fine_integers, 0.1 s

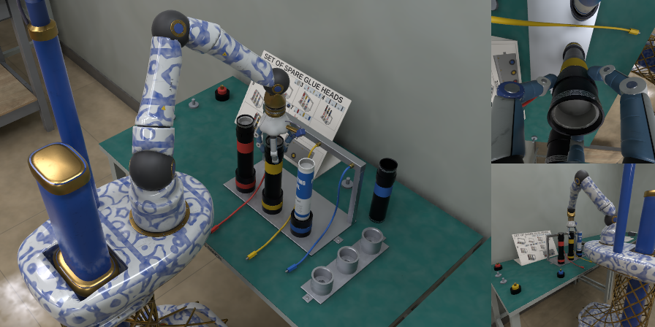R 471 -9 970, 0 0 -100, -94 33 0, 51, tips 0 -32 146, 36 9 146, -20 23 145. Base. Camera -465 -932 2132, 49 55 -68, 74 -67 0
47130,-924,97041,18152,-25614,50,5102,0,-3239,14578,3629,894,14608,-2033,2311,14525,0,0,0

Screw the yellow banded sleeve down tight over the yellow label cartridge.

47036,-870,97070,19875,-24297,41,3584,0,-128,13117,-964,-313,12210,458,-864,12374,-4,-16,-12
